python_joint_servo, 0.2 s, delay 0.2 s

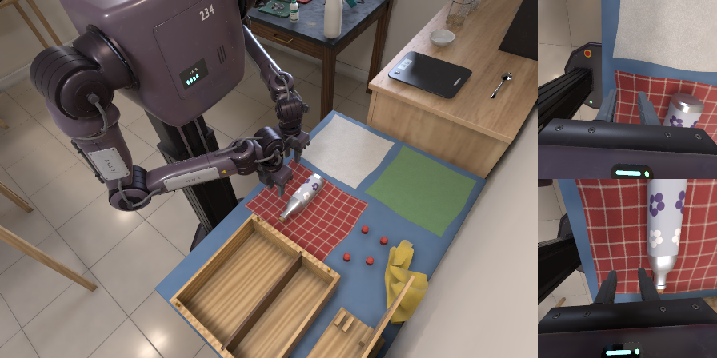R joints -6 9 -57 103 -14 -92 -18, 227 57 71, 1 0 -100, 100 1 1, 33. L joints -50 17 -7 126 -18 -73 -55, 180 199 56, 0 0 -100, 100 0 0, 32. Torso joints 865. Base. Camera 647 -332 901, -45 39 -80, 75 65 -10
right.servo_j([-0.108, 0.162, -0.996, 1.802, -0.251, -1.603, -0.321])
right.gripper.move(0.033)
left.servo_j([-0.877, 0.289, -0.116, 2.194, -0.315, -1.273, -0.967])
left.gripper.move(0.032)
torso.move(0.865)
base.move(0.000, 0.000, 0.000)

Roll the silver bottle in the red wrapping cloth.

right.servo_j([-0.141, 0.331, -1.096, 1.859, -0.223, -1.498, -0.231])
left.servo_j([-0.793, 0.383, -0.264, 2.117, -0.214, -1.252, -0.906])
left.gripper.move(0.029)
